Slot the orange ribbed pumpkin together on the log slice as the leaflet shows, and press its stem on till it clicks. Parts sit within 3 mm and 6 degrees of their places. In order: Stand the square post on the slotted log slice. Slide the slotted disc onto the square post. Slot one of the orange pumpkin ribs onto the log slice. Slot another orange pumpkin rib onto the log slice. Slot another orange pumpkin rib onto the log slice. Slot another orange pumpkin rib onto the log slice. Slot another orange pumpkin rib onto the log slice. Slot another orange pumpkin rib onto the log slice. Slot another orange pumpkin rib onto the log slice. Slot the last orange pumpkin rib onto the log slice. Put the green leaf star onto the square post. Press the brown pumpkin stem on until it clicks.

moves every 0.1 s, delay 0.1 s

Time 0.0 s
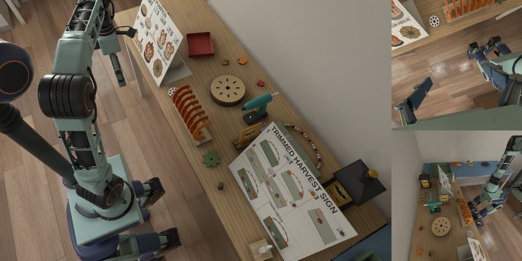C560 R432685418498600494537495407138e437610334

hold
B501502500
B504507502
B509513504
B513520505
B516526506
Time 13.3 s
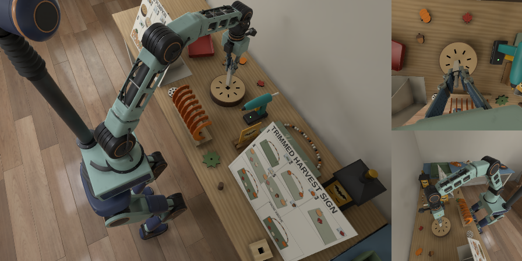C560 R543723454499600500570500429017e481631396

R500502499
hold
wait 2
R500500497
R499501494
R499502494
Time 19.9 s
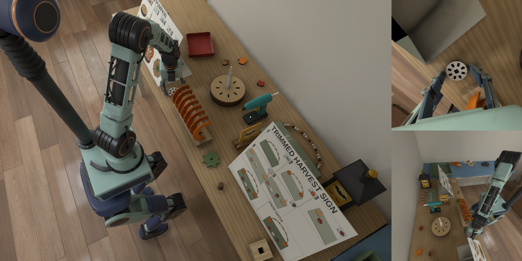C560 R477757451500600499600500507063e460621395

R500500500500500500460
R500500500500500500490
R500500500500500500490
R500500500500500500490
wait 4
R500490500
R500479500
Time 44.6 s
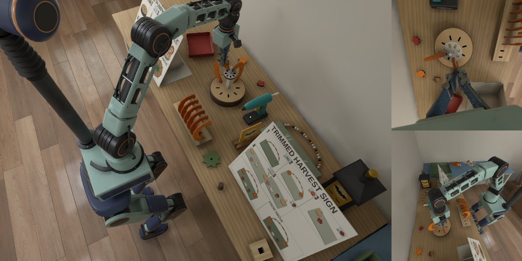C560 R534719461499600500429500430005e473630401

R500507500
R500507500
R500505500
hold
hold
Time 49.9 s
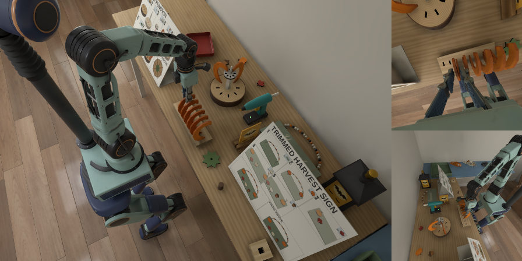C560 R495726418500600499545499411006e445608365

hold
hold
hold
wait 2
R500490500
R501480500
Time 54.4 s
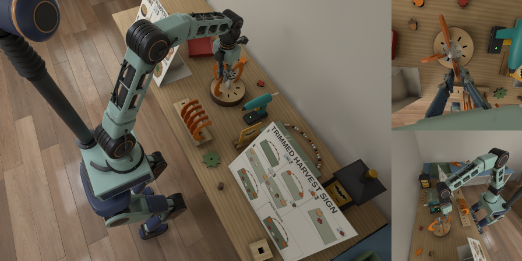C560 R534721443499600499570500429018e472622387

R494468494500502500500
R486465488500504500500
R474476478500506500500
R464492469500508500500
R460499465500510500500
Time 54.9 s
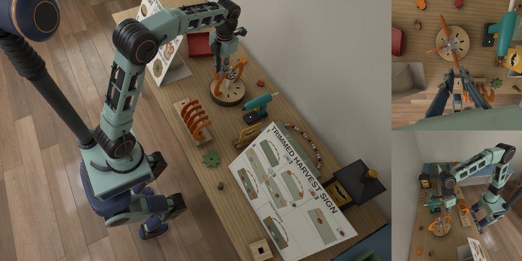C560 R526707436500600500565500424018e460614377

R459501465499510501500
R460502465499510501500
R461503465499510501500
R466509470499509501500
R473517477499507501500
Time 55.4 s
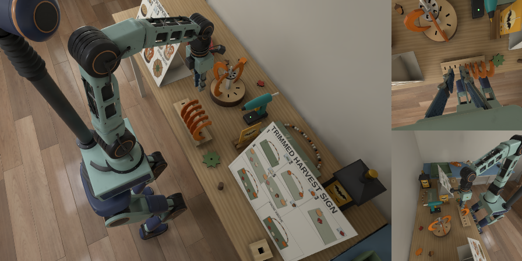C560 R504708416500600500549500413018e441607360

R485518488
R494514495500501501500
R499508499
hold
hold
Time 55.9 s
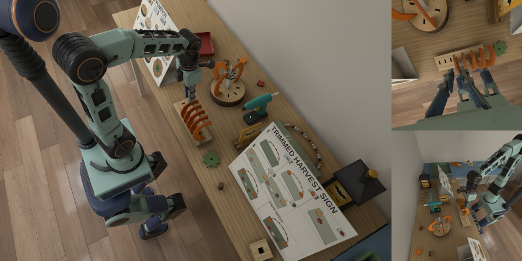C560 R498715412499600500545500411018e439607358

hold
hold
R501508501
R501515501
R500519500
R500519500
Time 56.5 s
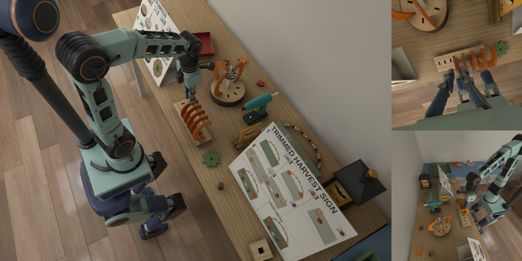C560 R498719412499600500545500411018e442608360

R500516500
R500512500
R500506500
hold
hold
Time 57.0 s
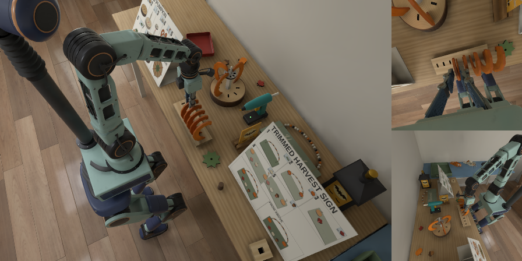C560 R498726412499600500545500411018e444608362

R500500500500500500482
hold
hold
hold
hold
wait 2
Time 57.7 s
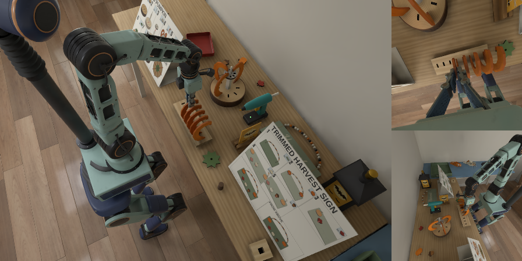C560 R498726412499600500545500411005e444608362

hold
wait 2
R500490500
R500478500
R502464501500497500500
R506455504500493500500
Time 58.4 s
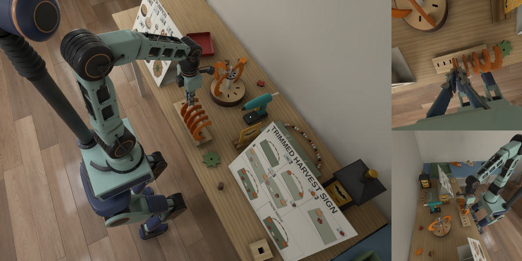C560 R498719412499600500545500411005e440607359

R512453507499488500500
R516453509499484500500
R519453511499482500500
R519455511500481500500
R519462510500481501500
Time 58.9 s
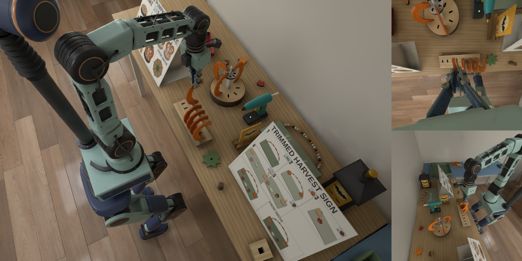C560 R506693416500600499568500426005e441608360

R519466510500481500500
R519475511500482500500
R519482512500481500500
R520490512500481500500
R519495511500481500500
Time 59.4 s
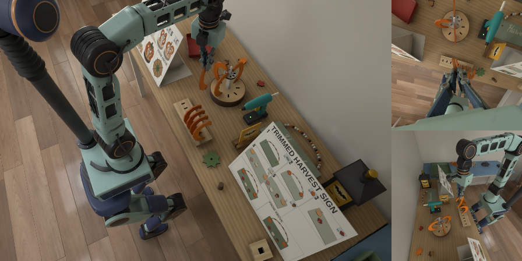C560 R516678422499600499589501455005e450609367

R519500510500481500500
R519504511500482499500
R518508511500482499500
R518511511500481500500
R519514511500481500500
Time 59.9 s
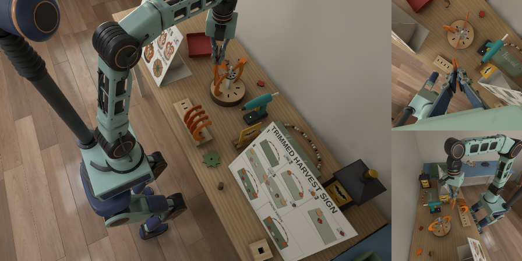C560 R526680428499600499599501489005e460613374

R520517511500482500500
R519519511501482499500
R519521511501481499500
R519522511500481499500
R519522511500482500500
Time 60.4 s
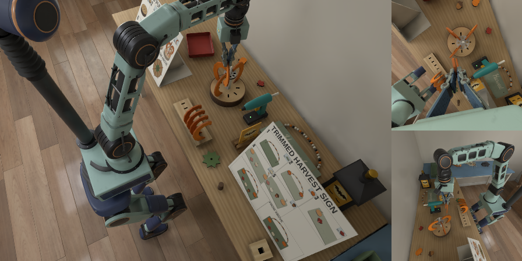C560 R537690434499600499597501525005e470618380

R518522511500482500500
R518521510500482500500e515513512
R518522511501481500500
R518524511501481500500
R517529509500484499500
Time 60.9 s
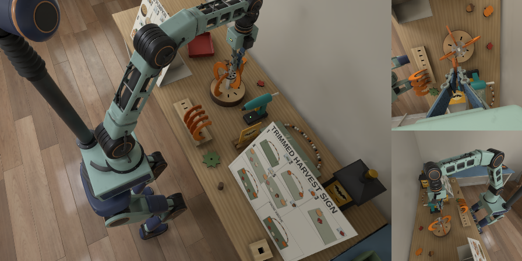C560 R547703440498600499582502558005e481627387

R514531508500487499500
R508525505500492499500
R503516501
R500507499
hold
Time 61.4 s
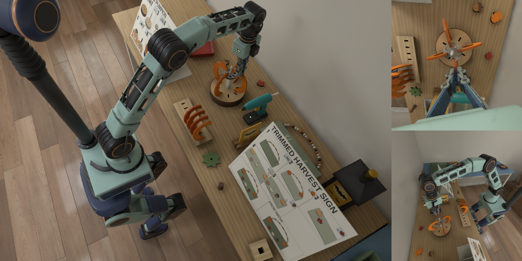C560 R552716443499600499571501570005e485631389

R500500500
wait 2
R501501501
R502503501
R501506501
R500507500
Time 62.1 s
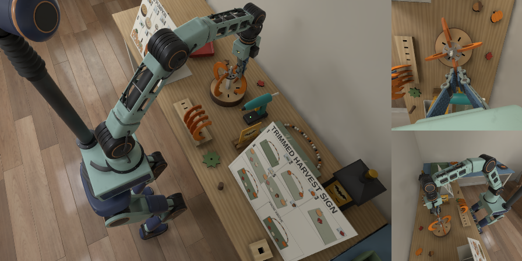C560 R553717443499600498571502570005e486631389

R500507500
R500507500
R500508500
R500507500
R500504500
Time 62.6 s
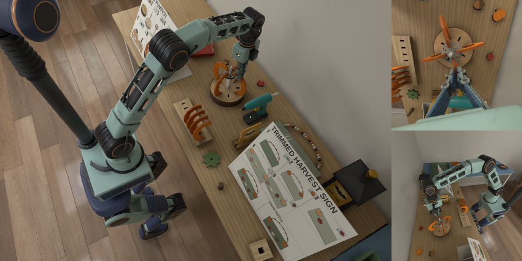C560 R552721443499600498571502570005e486632390

hold
hold
R500501500500500500512
hold
hold
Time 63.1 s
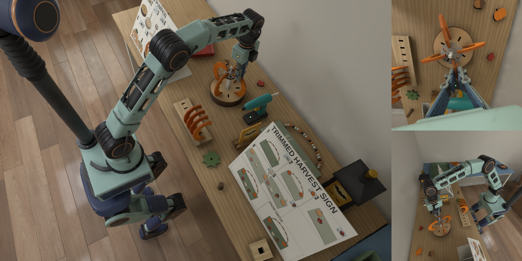C560 R552722443499600498571501570018e486632390

hold
hold
hold
R500490500
R500480499
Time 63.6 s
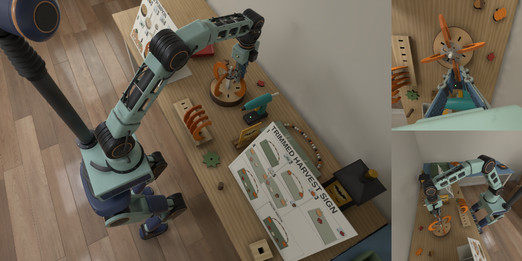C560 R552720443499600498571501570018e486632390

R497470497500503500500
R493467495500507500500
R488475492500512500500
R484488489500516500500
R483496487500518500500
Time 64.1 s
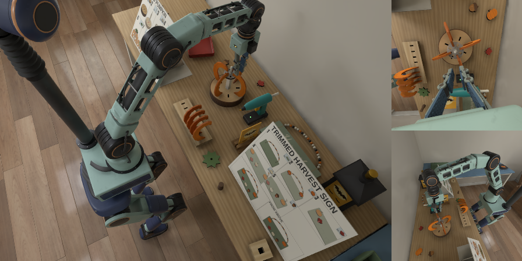C560 R547707439500600499584501554018e479625386

R482499487500519501500
R483500487500519501500
R483500487500518500500
R482500487500518500500
R483500487500519500500
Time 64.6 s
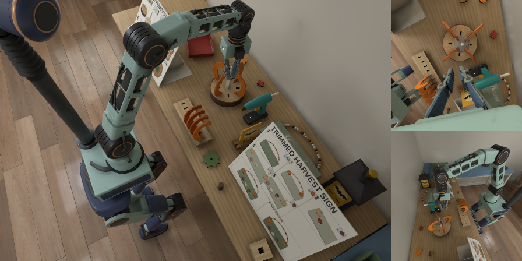C560 R538707432500600499597500525018e470618380

R483501487500519501500
R482501487500518501500
R482500487499518500500
R483500487499518500500
R483500487500518500500
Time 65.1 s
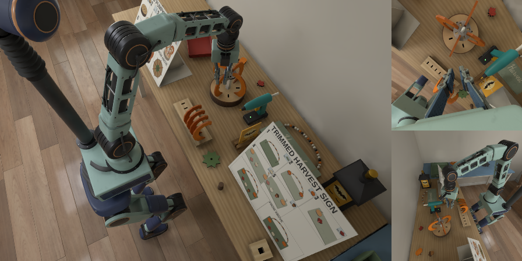C560 R528707425500600499599500489018e461613375

R483500487500518500500
R482500487500518501500
R483501487500518501500
R483501487500518500500
R483500487500518500500
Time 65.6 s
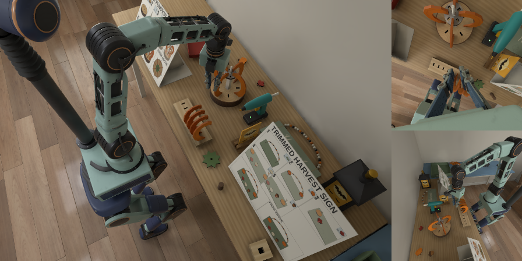C560 R518707417500600500588500452018e452610368

R483500487500518501500
R483500488499518501500
R483500487499518500500
R482500487500518500500
R483501487500518501500
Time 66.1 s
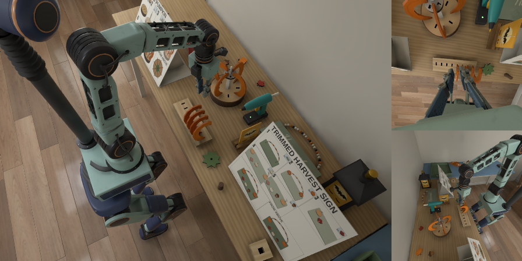C560 R509707411500600500569500427018e443608361

R483503488500519501500
R484510488500518500500
R486516489500514500500
R492516494500508501500
R497513498500503501500
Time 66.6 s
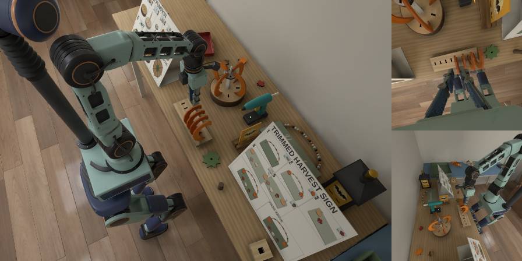C560 R502713405499600500546500411018e438607356

R499507500
hold
R500500500
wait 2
R500508501
R500516501
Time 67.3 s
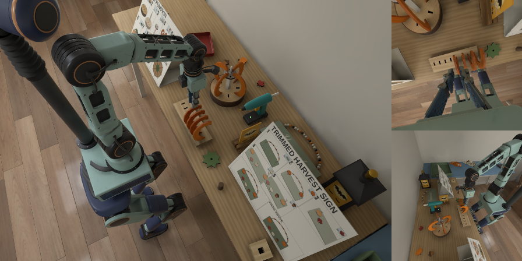C560 R501715405499600500545500411018e439607357

R500520500
R500520500500500499500
R500516500
R500511500
hold
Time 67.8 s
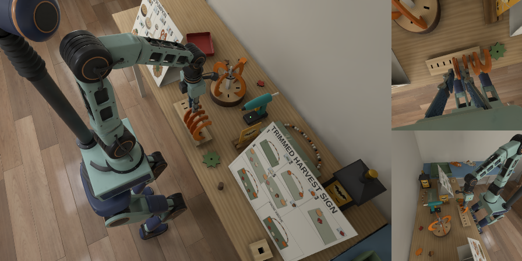C560 R501725405499600500545500411018e443608360

R500501500
hold
hold
R500500500500500500482
hold
hold
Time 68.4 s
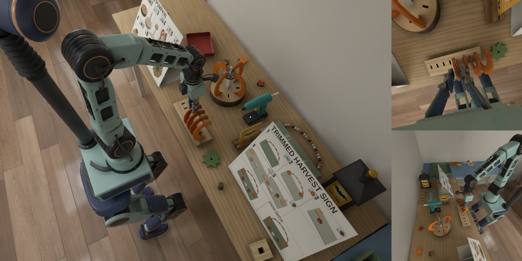C560 R501726405500600500545500411007e443608360

hold
hold
hold
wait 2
R500490500
R500479501500501500500
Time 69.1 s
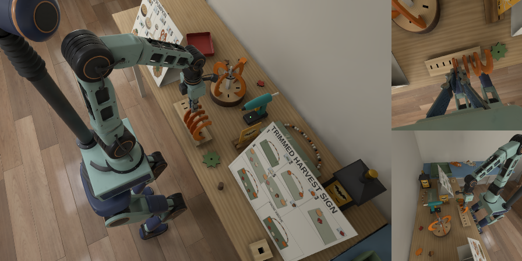C560 R501726405499600500545500411005e442608360

R502465503500504500500
R505457507500507501500
R509459513500512501500
R512467517499517500500
R514476520499519500500
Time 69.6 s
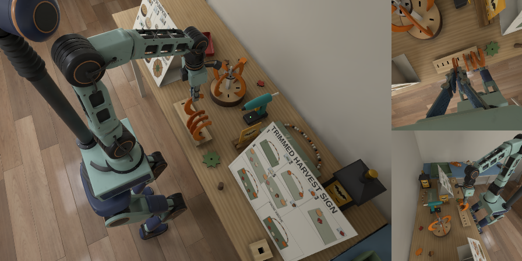C560 R504706409499600500532500405005e440607358

R514482520500519500500
R513486519501519500500
R513486519501519500500
R514486520500519500500
R514487519500518500500
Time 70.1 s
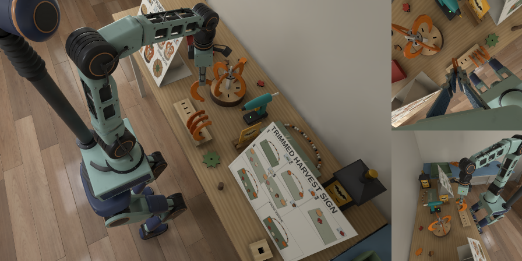C560 R512696420499600500496500400005e447609365

R514487519500519500500
R513487519500519500500
R513487519500519500500
R513487519501518499500
R514486519501518499500
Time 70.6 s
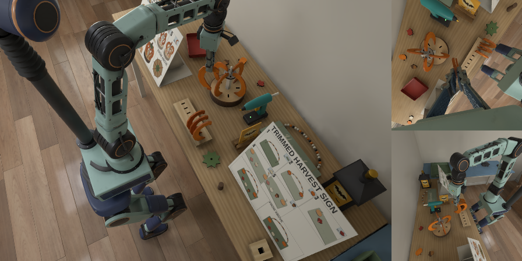C560 R519689431499600499460499408005e455612374

R514486518500519500500
R514487519500519500500
R513487520500518500500e511510521
R513487520500519500500
R513488519500519499500
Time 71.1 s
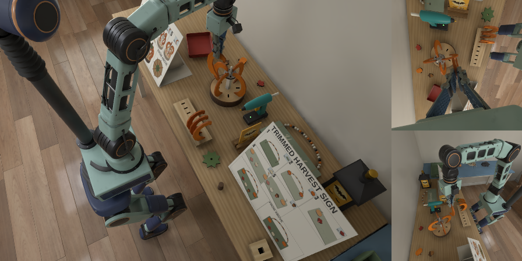C560 R527681441499600499430499428005e463617385

R514489518501518499500
R513490519501518500500
R513493519500519500500
R514495520500519500500
R514498519500518500500
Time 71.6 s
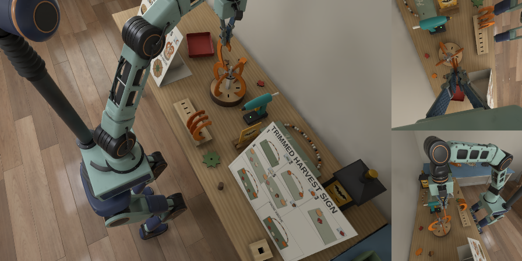C560 R534676452499600499409499458005e472627396

R514503519500519500500
R513510519500518500500
R513518518500518500500
R512532516501515500500
R510543513501512499500
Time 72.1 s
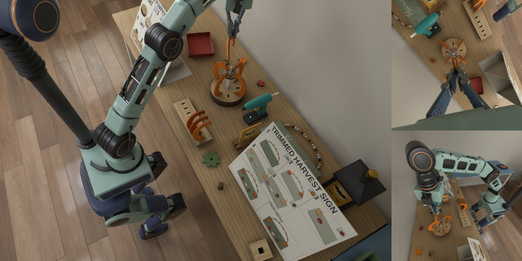C560 R542682462499600499400499492005e482640406

R505549508501507499500
R502553504
R501548500
R500543500500500500500
R500531500
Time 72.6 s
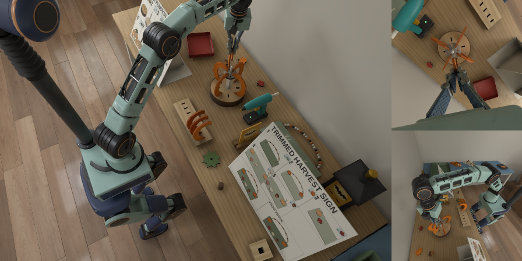C560 R544708465499600500400499501005e479638407

R500518500
R500507499
R500503500
hold
hold
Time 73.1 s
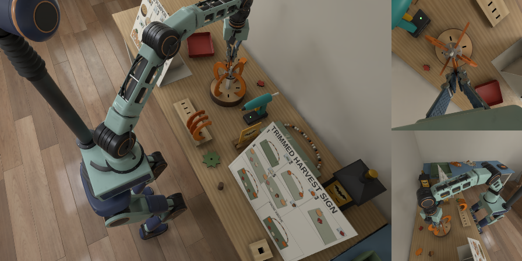C560 R544716465499600500400499501005e478638407

hold
R500502500
R500504501
R500506501
R500507501
R500507501
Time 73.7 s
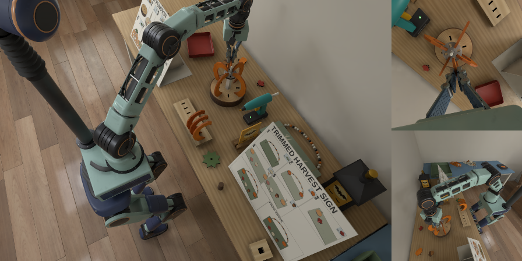C560 R544718465499600500400499501005e479639408

R500507500
R499508500
R500507500
R500504500
hold
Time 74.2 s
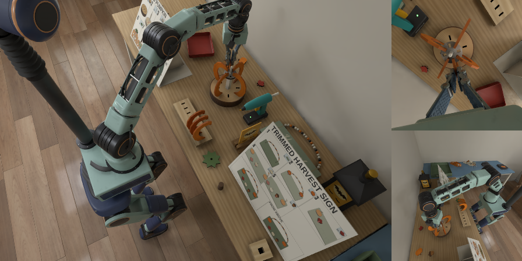C560 R544721465499600500400499501005e479639408

hold
R500501500500500500512
hold
hold
hold
